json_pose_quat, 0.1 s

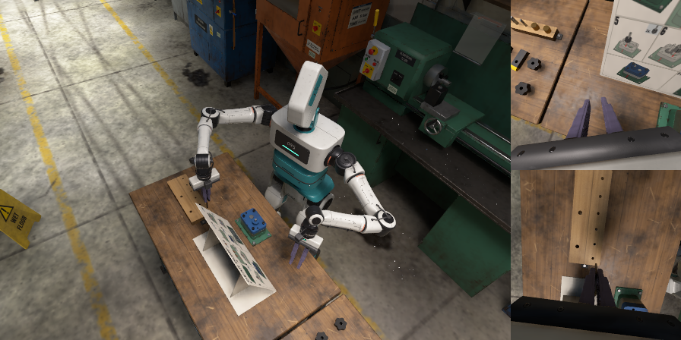R 545 -161 1022, 0 0 -100, -97 25 0, 5. L 489 342 1001, 34 8 -94, 22 -98 0, 26. Base. Camera 1111 630 2310, -50 -44 -75, -69 72 4
{"right": {"position": [0.545, -0.161, 1.022], "rotation": [0.001, -0.614, 0.789, -0.001], "gripper": 0.005}, "left": {"position": [0.489, 0.342, 1.001], "rotation": [0.020, -0.978, -0.108, -0.175], "gripper": 0.026}, "base": [0.000, 0.000, 0.000]}

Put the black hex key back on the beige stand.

{"right": {"position": [0.553, -0.171, 1.006], "rotation": [0.001, -0.579, 0.815, -0.001], "gripper": 0.000}}
